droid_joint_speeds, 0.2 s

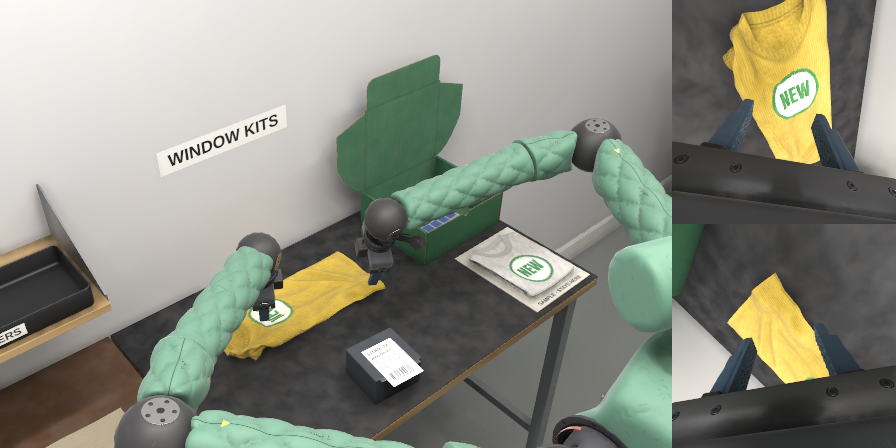R joints 100 31 -100 108 72 -86 17, 791 -43 129, 38 -14 -91, -80 45 -40, 65. L joints 105 49 -108 104 87 -60 -61, 849 216 132, 34 -19 -92, 81 -44 39, 66. Torso joints 563. Base. Camera -201 833 1223, 63 -50 -59, -63 -78 -2

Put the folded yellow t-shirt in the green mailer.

[0.00, -0.18, 0.08, -0.27, 0.35, -0.14, 0.44, 0.37, -0.06, -0.20, 0.12, -0.42, 0.58, -0.22, -0.96, 0.37, -0.024, 0.000, 0.000, 0.00]
